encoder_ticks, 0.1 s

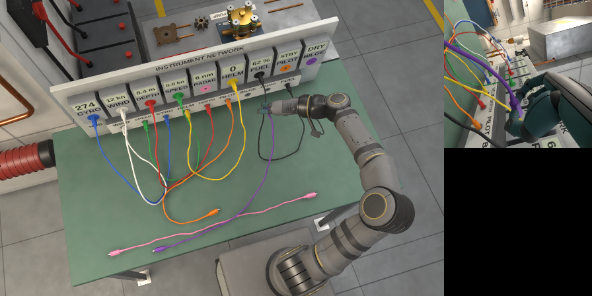R joints 80 42 64 97 39 58 -134, 519 -63 208, 55 33 -77, 9 89 45, 3, tips 14 27 90, 18 47 91, 6 38 53. Torso joints 579. Base. Camera 67 196 1181, 35 -10 -93, -29 -96 -1
2955,2527,2777,3154,2492,2711,525,3,14,27,90,18,47,91,6,38,53,579,0,0,2048

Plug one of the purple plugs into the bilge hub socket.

2864,2708,2740,3096,2497,2672,438,0,17,46,79,19,29,78,6,38,52,579,0,0,2048
